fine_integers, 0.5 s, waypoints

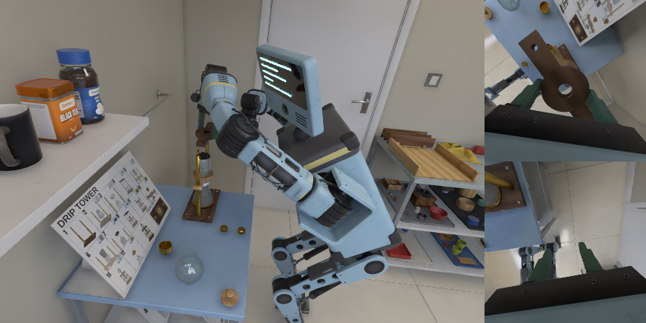R 358 -277 211, 0 0 -100, 6 -100 0, 51. L 504 -41 356, 11 10 -99, 68 -73 0, 85. Base. Camera 324 891 754, 4 -88 -48, -99 -8 7
35752,-27727,21081,31372,990,0,5082,50420,-4107,35564,-28636,-11335,-2135,8525,0,0,0

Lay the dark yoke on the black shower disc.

35776,-27621,21160,31380,991,4,5082,51831,-4194,34564,-28565,-11313,-2232,6873,-27,14,-3
